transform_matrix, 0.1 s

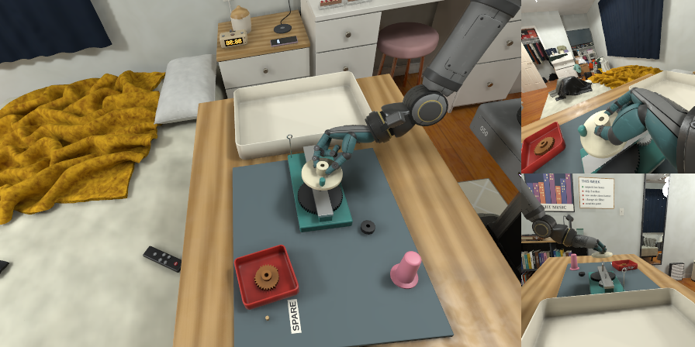R 576 57 145, 61 56 -56, 67 -74 0, 8, tips 13 24 104, 14 53 105, 5 38 53. Base. Camera 669 484 634, 6 -66 -75, -99 7 -14
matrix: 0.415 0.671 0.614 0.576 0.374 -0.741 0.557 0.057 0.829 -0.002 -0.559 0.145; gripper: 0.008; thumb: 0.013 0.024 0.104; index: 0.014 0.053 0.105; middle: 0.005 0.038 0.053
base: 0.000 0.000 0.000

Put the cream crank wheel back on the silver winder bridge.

matrix: 0.426 0.649 0.630 0.578 0.362 -0.761 0.538 0.049 0.829 -0.001 -0.559 0.133; gripper: 0.000; thumb: 0.018 0.054 0.090; index: 0.018 0.025 0.090; middle: 0.005 0.037 0.053
